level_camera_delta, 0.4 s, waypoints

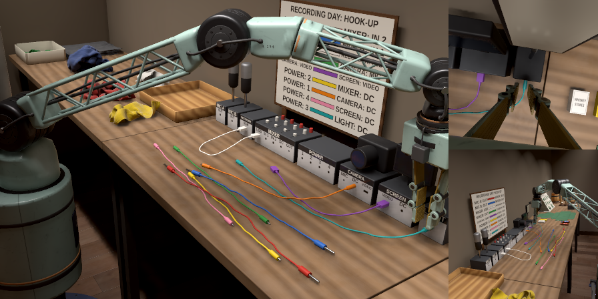R 492 611 1025, 9 99 6, 56 0 -83, 27. Base. Camera 686, 0 40 92, 100 -1 0

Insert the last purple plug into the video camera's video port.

R440480560500476500505 B500500501
